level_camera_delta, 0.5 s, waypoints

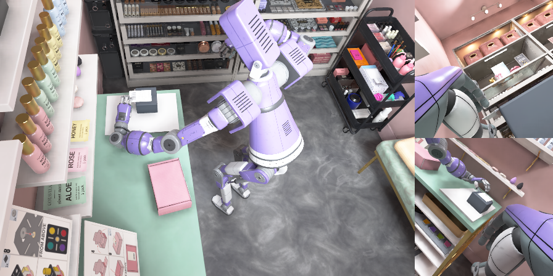R 209 1188 1300, -23 97 -12, -86 -26 -44, 30, tips 15 25 124, 21 69 125, 4 69 125, -13 69 122. L -292 1271 1003, 7 41 91, -3 91 -41, 30, tips 15 -24 124, 21 -69 125, 4 -70 126, -12 -70 122. Base. Camera 2180, 7 84 54, 100 -8 0

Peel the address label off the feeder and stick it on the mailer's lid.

R500500500500500500500t500500500i500500500m500500500r500500500 L502500530500500500501t500500500i500500500m500500500 B500500500
